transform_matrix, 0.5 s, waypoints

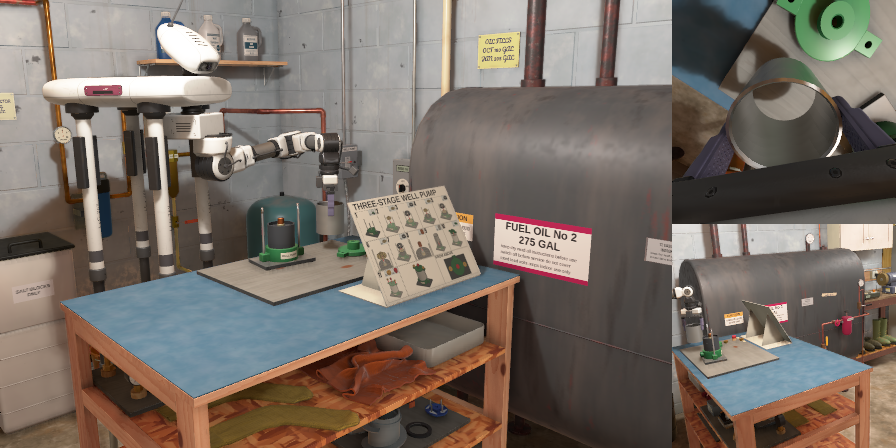R 643 16 146, 0 0 -100, 29 -96 0, 95. Base. Camera 1122 -1962 542, -22 95 -21, 97 22 -1
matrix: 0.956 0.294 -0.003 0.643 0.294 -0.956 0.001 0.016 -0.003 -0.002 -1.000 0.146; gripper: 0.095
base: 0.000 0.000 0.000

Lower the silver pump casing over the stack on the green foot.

matrix: 0.956 0.294 -0.003 0.587 0.294 -0.956 0.000 -0.085 -0.003 -0.001 -1.000 0.296; gripper: 0.088
